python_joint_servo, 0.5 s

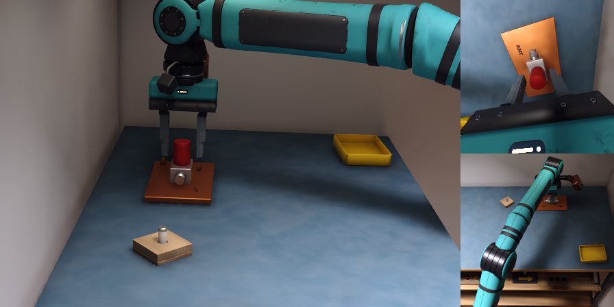R joints 30 41 50 0 89 67, 905 -490 866, 0 0 -100, 99 -13 0, 48. Camera 950 759 1278, -10 -94 -32, -100 9 4
arm.servo_j([0.525, 0.712, 0.875, -0.003, 1.546, 1.172])
arm.gripper.move(0.048)

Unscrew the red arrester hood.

arm.servo_j([0.526, 0.715, 0.869, -0.001, 1.553, 1.172])
arm.gripper.move(0.009)
